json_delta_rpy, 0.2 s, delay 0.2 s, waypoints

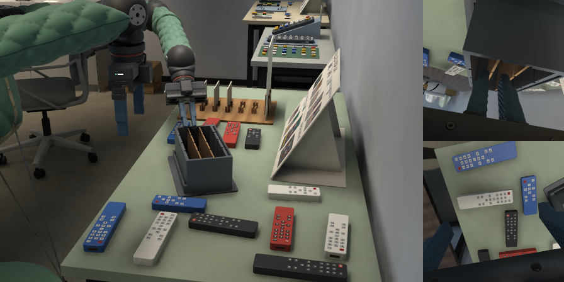R 660 -368 261, 0 0 -100, 0 100 0, 110. L 716 -11 114, 23 -70 -68, 95 31 0, 13. Base. Camera 937 -1291 617, -11 91 -39, 99 12 0

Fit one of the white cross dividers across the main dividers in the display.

{"right": {"position": {"x": -0.2, "y": 0.0, "z": 0.2}, "rotation": {"roll": -0.1, "pitch": -0.1, "yaw": 0.0}}, "left": {"position": {"x": -1.5, "y": 33.4, "z": 36.6}, "rotation": {"roll": 4.7, "pitch": 0.7, "yaw": -1.8}}, "base": {"forward": 0.0, "left": -0.6, "turn_left": 0.0}}
